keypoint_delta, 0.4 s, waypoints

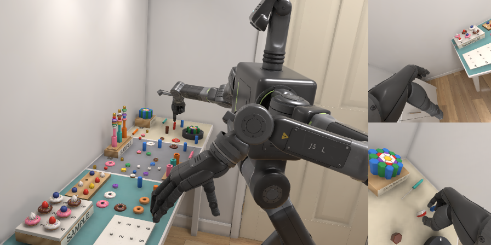R -10 635 1848, 0 100 -1, 3 1 100, 15, tips 15 26 124, 15 68 125, 7 44 74, -10 40 66, -22 39 60. L 32 390 576, 0 100 0, 100 0 8, 96, tips 15 12 123, 21 -106 124, 4 -106 125, -13 -107 122, -28 -104 102. Base. Camera 1503, 2 33 94, 100 -7 0

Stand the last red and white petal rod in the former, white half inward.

R500527500500499496501499505t500500500i500500500r500500500l500500500 L500500500500500500500500500 B500500500
